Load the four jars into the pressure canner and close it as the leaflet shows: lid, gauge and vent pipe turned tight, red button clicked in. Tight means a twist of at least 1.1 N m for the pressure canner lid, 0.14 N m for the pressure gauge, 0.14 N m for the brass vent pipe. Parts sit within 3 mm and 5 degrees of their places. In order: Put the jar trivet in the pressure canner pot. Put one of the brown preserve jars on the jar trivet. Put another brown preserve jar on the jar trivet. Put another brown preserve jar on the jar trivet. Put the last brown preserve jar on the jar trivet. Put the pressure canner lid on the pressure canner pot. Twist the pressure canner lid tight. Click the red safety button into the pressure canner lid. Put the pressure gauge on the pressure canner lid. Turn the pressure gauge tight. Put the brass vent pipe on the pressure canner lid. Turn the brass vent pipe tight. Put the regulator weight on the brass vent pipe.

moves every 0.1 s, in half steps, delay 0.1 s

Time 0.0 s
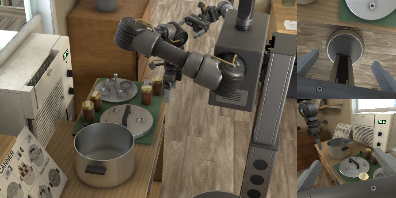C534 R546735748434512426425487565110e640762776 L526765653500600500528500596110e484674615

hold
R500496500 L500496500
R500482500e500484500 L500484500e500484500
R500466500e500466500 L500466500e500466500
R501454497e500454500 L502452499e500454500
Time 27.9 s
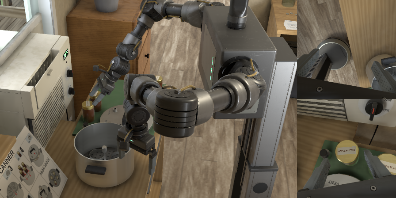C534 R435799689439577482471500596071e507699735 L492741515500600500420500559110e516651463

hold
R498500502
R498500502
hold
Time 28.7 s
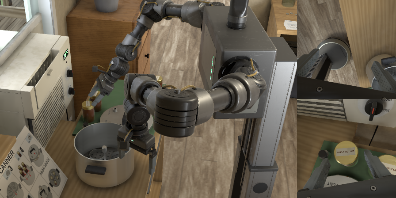C534 R432802689439577482471500596071e505701733 L492741515500600500420500559110e516651463

R475532492
R481524493
R488518495
R492508499
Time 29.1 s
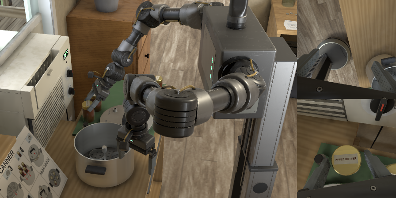C534 R428807687439577482471500596071e502705729 L492741515501600500420500559110e516651463

hold
hold
R502500500500498500460
R502500500500498500460
R500500500500500500460
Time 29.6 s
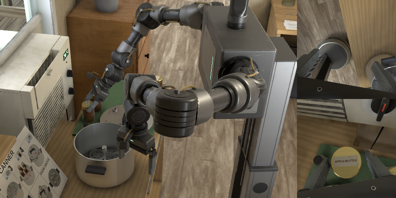C534 R428808687439577481471500596071e502706728 L492741515500600500420500559110e516651463

hold
hold
R500500500500500500460
R500500500500500500490
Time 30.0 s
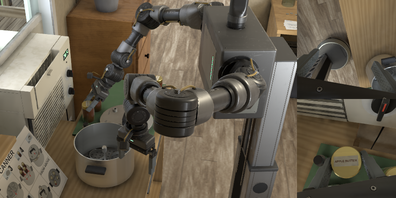C534 R428808687439577481471500596057e502706728 L492741515500600500420500559110e516651463

R500500500500500500490
R500496500500500500490
R500476500
R500450500
R502420494500498502500e508444527
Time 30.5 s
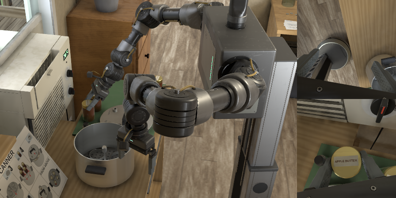C534 R428805687439577481471500596057e502705728 L492741515501600500420500559110e516651463

R505402484500496502500
R507400461500494500500
R509408439498492500500
R511428417498492500500
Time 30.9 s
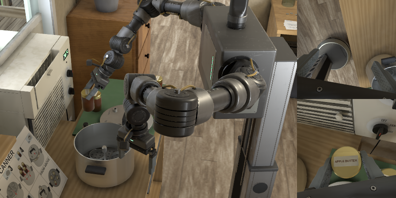C534 R429784680439577479467500595057e503691734 L492741515500600500420500559110e516651463

R512442403500494500500e466470473
R514450397500494500500e457476459
R516454394500494500500e454478456
R518462394500494500500e451484446
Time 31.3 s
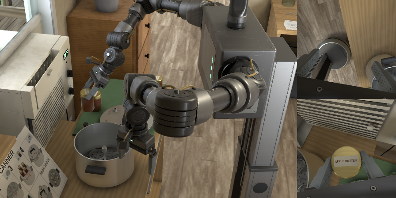C534 R431775663440577477464500593057e498687729 L492741515501600500420500559110e516651463

R517466392500494502500e447484438
R517476390500494500500e446492428
R517482388500494500500e445494420
R517492390500494500500e449498414
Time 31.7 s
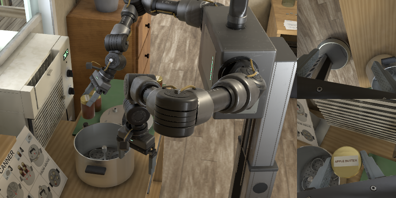C534 R435769637441577474459500591057e484684712 L492741515500600500420500559110e516651463

R517496388498494500500e454502407
R519498388498494500500e458504405
R519498392500494500500e466506400
R518496394500494500500e472504400
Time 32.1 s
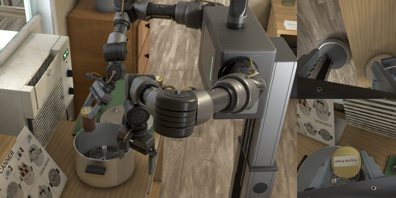C534 R439768614443577471455500590057e475685691 L492741515500600500420500559110e516651463

R514496405500494502500e480504407
R514496425
R510498449500498500500
R506498475
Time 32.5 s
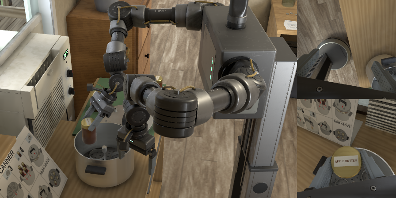C534 R441768599443576470453500588057e472686678 L492741515501600500420500559110e516651463

hold
hold
hold
hold
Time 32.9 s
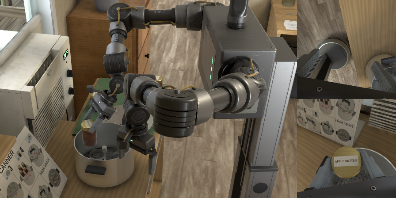C534 R441768597443577470453500588057e472686675 L492741515501600500420500559110e516651463

hold
hold
hold
hold
R502518502
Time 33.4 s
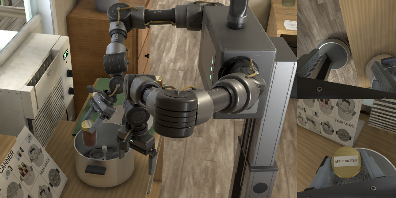C534 R441768597443577470453500588057e472686675 L492741515501600500420500559110e516651463

R502544500
R500570500
R498582500
R500592502e511560493
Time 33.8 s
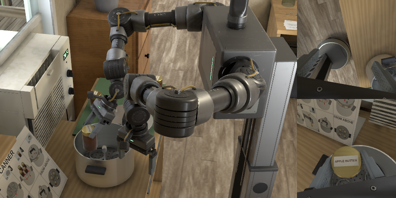C534 R441777596443577470453500588057e473693675 L492741515500600500420500559110e516651463

R502590500e511554487
R504582500
R504572500
R502554500
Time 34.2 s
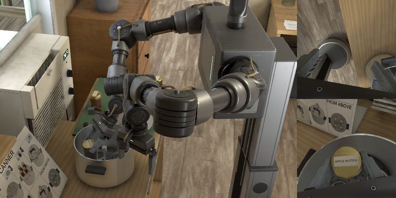C534 R441796597443577470453500588057e475705672 L492741515501600500420500559110e516651463

R500536502
R500526502
R502522502
hold
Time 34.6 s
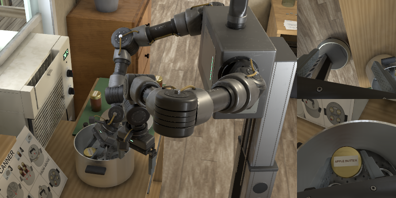C534 R441805597443577470453500588057e477711670 L492741515501600500420500559110e516651463

hold
R500498500
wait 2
R500500500500500500514
hold
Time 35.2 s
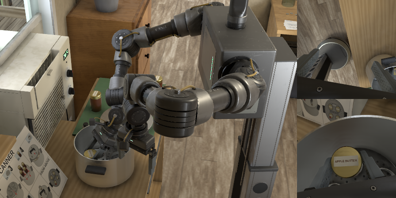C534 R441807597443577470453500588057e477713670 L492741515501600500420500559110e516651463

hold
hold
R504488502
R510466505
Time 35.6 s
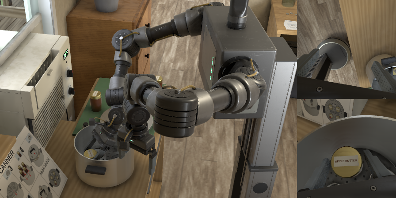C534 R441807597443577470453500588071e477713670 L492741515500600500420500559110e516651463

R511438507
R507416507
R502412524500504500500e487442533
R499428556500508500500e492444555
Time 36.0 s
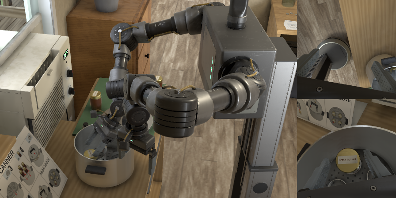C534 R443796598443577470453500588071e475706674 L492741515501600500420500559110e516651463

R499454586500514500500e504462570
R496476605500518500500e513476581
R497492613500518498500e521486587
R497498617500518498500e527486584
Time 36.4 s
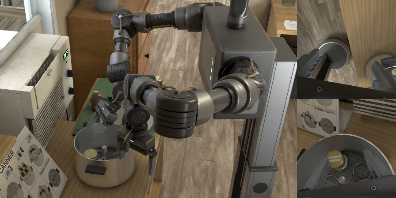C534 R443785613441576475461500592071e476697687 L492741515501600500420500559110e516651463

R499500614502518500500
R499500612502518500500
R499500612500518498500
R499502614500518498500
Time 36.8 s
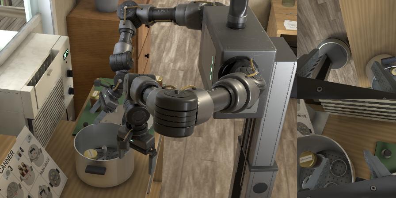C534 R442784637438577483473500596071e482695706 L492741515501600500420500559110e516651463

R501504612500518498500e544486569
R501506614502518496500
R499506612502518494500
R501508612501518492500
